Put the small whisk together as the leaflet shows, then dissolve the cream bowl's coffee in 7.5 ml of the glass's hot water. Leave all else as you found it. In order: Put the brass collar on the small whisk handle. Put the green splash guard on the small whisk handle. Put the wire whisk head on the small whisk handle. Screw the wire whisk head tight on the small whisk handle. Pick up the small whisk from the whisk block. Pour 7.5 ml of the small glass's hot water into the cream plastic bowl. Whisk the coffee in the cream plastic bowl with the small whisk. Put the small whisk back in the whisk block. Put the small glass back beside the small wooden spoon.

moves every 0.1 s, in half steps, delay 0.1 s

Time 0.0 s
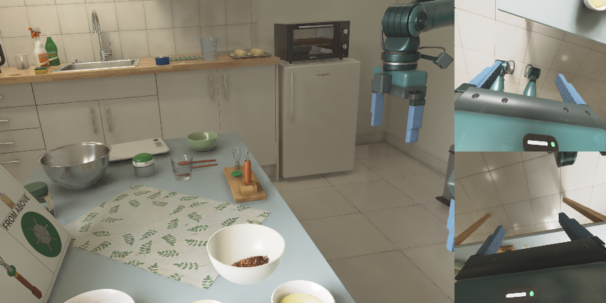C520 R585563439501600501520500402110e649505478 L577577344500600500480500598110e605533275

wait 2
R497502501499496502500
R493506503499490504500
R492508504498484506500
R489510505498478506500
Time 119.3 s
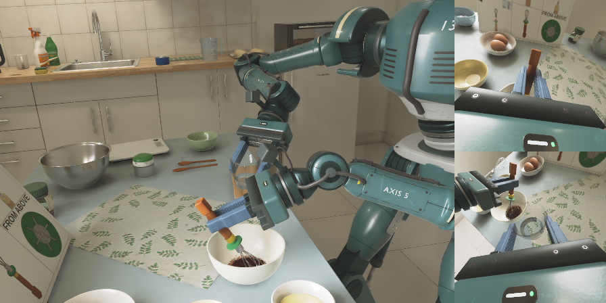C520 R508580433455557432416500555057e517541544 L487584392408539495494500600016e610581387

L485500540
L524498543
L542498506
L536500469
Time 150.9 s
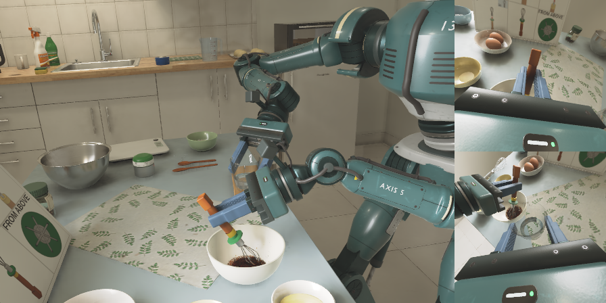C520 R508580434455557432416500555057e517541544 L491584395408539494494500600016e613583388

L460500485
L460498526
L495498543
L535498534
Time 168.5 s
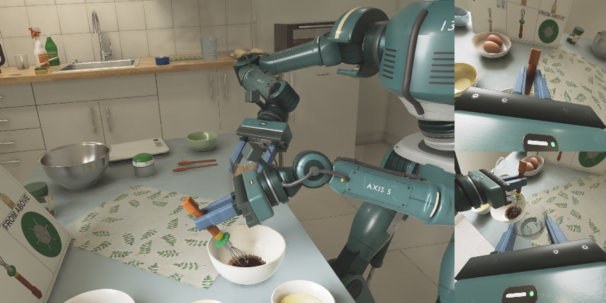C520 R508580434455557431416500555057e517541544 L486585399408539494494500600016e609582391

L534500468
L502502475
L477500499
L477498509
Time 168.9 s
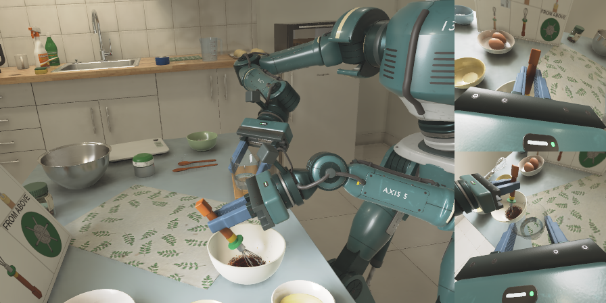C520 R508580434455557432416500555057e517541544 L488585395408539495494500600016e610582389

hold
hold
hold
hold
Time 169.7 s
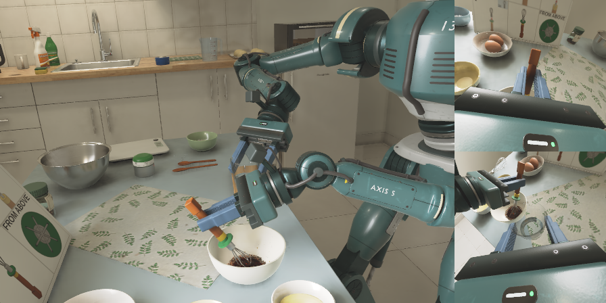C520 R508580434455557432416500555057e517541544 L483585396408539494494500600016e606580390

L531500468
L542500499
L526498540
L485500540
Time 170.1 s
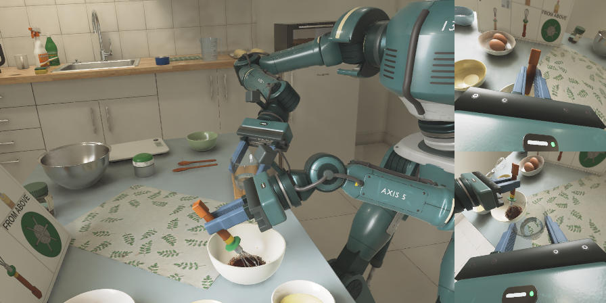C520 R508580434455557432416500555057e517541544 L490585396408539494494500600016e612583389

L453500509
L473500472
L511498452
L537498481
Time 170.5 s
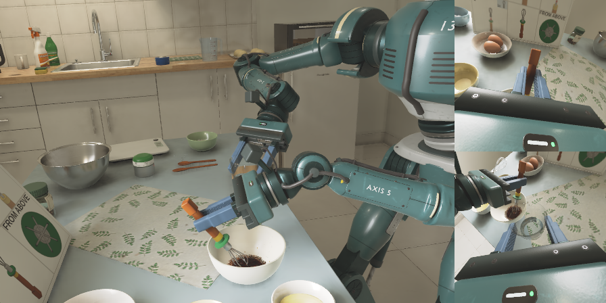C520 R508580434455557432416500555057e517541544 L485585393408539494494500600016e608580388

L540500527e530520501
L499500540
L459498525
L464500485
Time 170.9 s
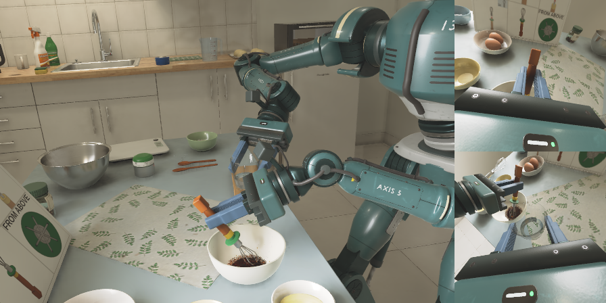C520 R508580434455557432416500555057e517541544 L485585398408539494494500600016e608581391

L493500454
L529500471
L548500511
L514500536
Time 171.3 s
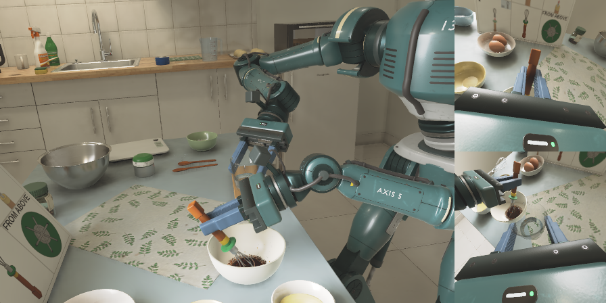C520 R508580433455557432416500555057e517541544 L489585394408539494494500600016e612582388

L471498539
L461500500
L476500460
L516500462
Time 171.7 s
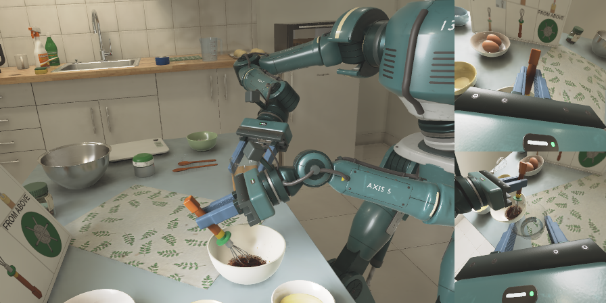C520 R508580434455557432416500555057e517541544 L484585395408539494494500600016e607580389

L547498491
L527500528
L489500545
L464500517
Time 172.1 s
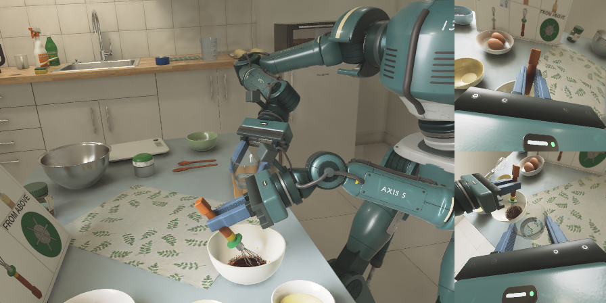C520 R508580434455557432416500555057e517541544 L488585398408539494494500600016e610583391

L462498474
L501498460
L540500474
L538500516
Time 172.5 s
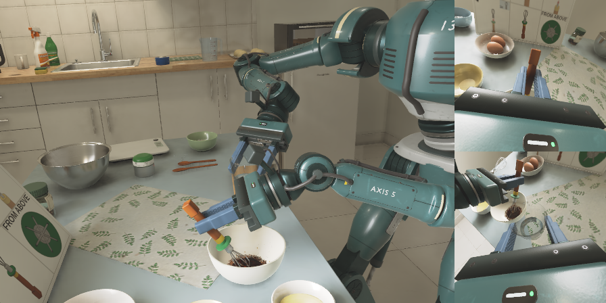C520 R508580433455557431416500555057e517541544 L488585393408539494494500600016e610581388

L507498546e501512520
L471500529
L453500490
L486500464
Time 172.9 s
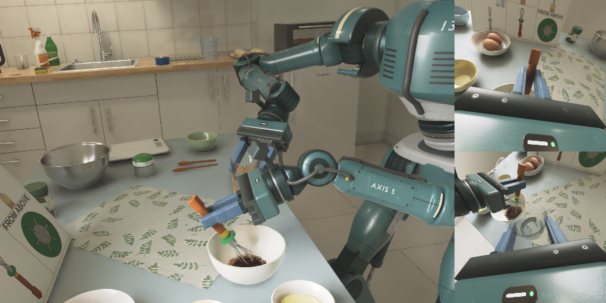C520 R508580434455557432416500555057e517541544 L484585397408539494494500600016e607580391

L529498461
L540500501
L524500540
L484500538
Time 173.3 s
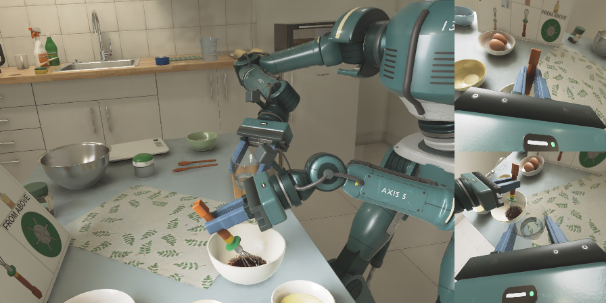C520 R508580434455557432416500555057e517541544 L489585396408539494494500600016e612583389

L454498510
L473500472
L511500452
L536498483
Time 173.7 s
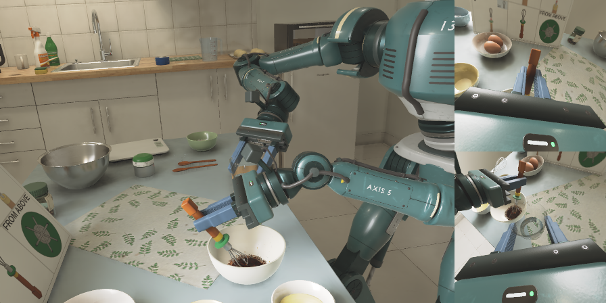C520 R508580434455557432416500555057e517541544 L485585393408539494494500600016e608580388

L540498527
L501500542
L461500529
L473500501
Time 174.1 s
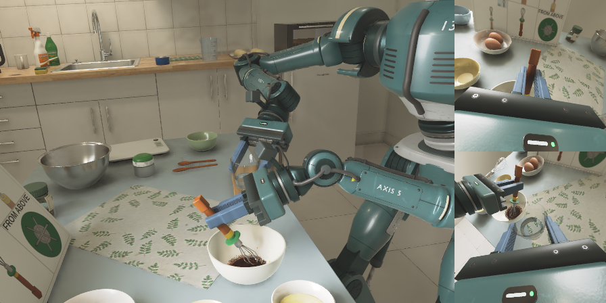C520 R508580434455557432416500555057e517541544 L485585399408539494494500600016e608582392

L507500478
L515500478
hold
hold
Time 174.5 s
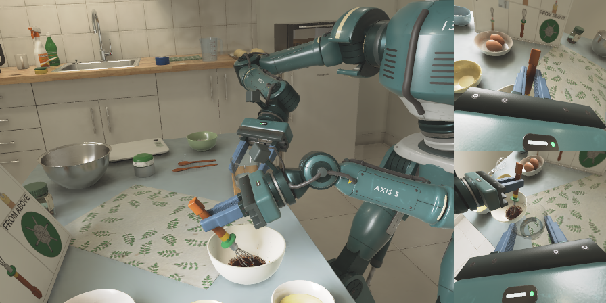C520 R508580434455557432416500555057e517541544 L486585396408539494494500600016e609582389

hold
hold
hold
hold
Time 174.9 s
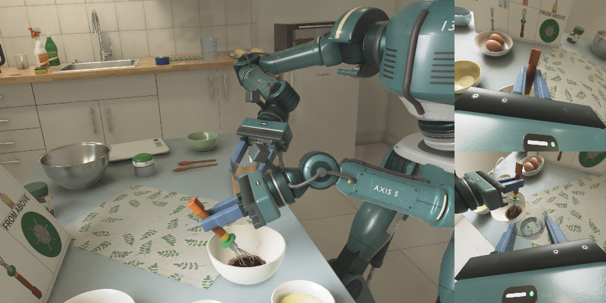C520 R508580434455557432416500555057e517541544 L486585396408539494494500600016e609582390

hold
hold
hold
hold
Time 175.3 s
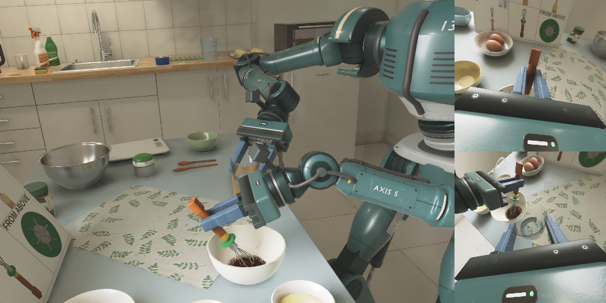C520 R508580434455557432416500555057e517541544 L486585396408539494494500600016e609582390

hold
L512498479
L521496466
L526496491
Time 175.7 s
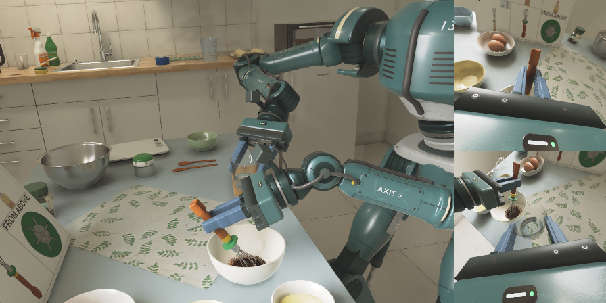C520 R508580434455557432416500555057e517541544 L489584392408539494494500600016e611582387

L524498528e517512504
L506498545
L484500545
L465500530
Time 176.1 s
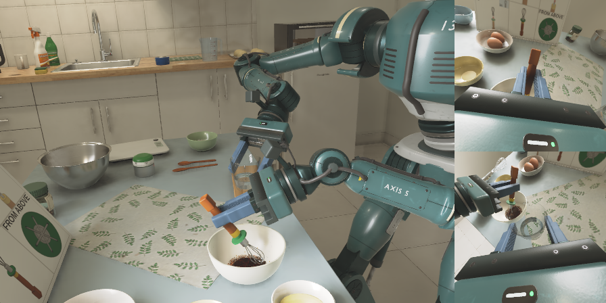C520 R508580434455557432416500555057e517541544 L490584399408539494494500600016e611583390

L458498508
L464500483
L476500464
L497500454
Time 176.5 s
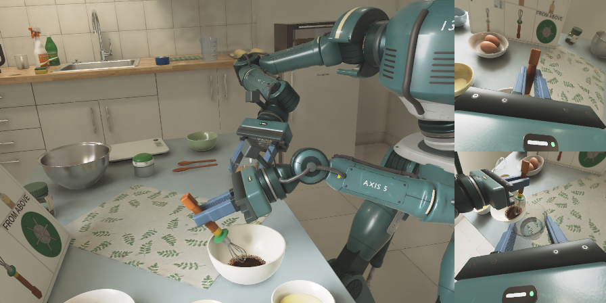C520 R508580434455557432416500555057e517541544 L482584397408539494494500600016e605579391

L511500459
L502498494
L490498529
L499498545
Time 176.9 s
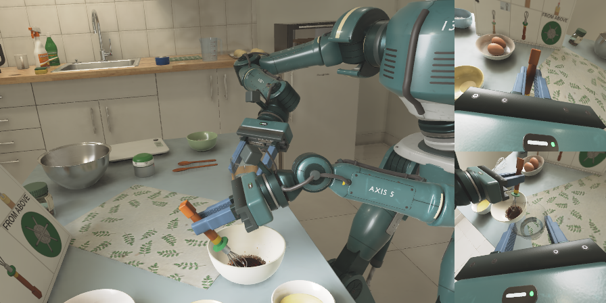C520 R508580434455557432416500555057e517541544 L482584395408539495494500600016e605579390

L518500541
L535500524
L543500505
L537500477
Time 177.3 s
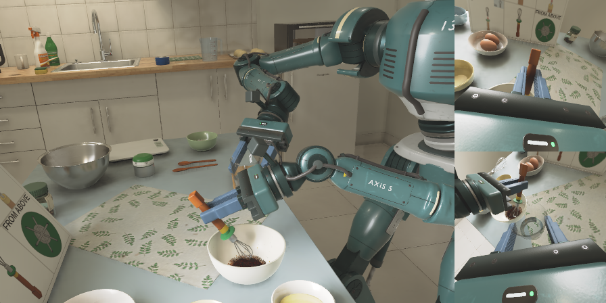C520 R508580434455557432416500555057e517541544 L489584400408539494494500600016e610583391

L524500461
L500500454
L479500457
L464500475
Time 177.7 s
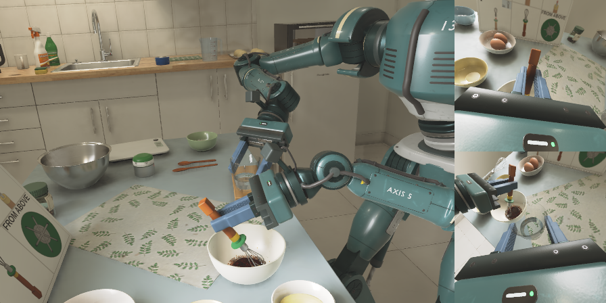C520 R508580434455557432416500555057e517541544 L489584391408539494494500600016e612582386

L465500498
L504502519
L537504535
L511502541
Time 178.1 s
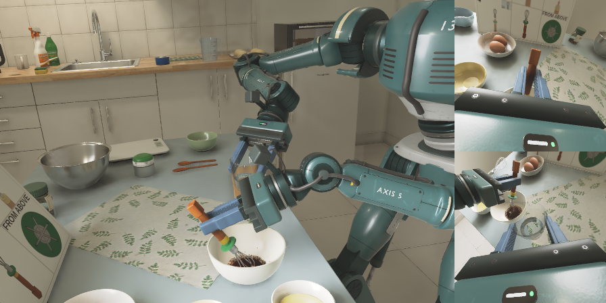C520 R508580434455557432416500555057e517541544 L489585394408539494494500600016e612583388

L465500534
L462500491
L490500454
L527500470e526502469
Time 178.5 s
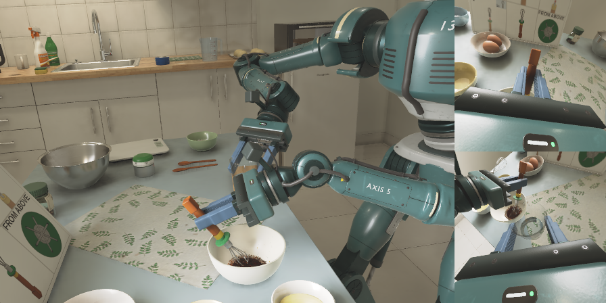C520 R508580434455557432416500555057e517541544 L484585394408539494494500600016e608580389

L546498514
L511500537
L464500531
L462500491
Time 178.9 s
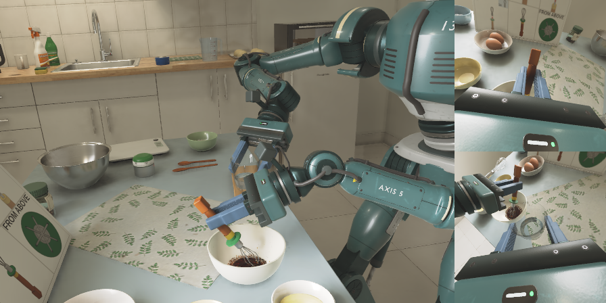C520 R508580434455557432416500555057e517541544 L486585398408539494494500600016e608582391

L490500454
L529498471
L547500513
L510500536
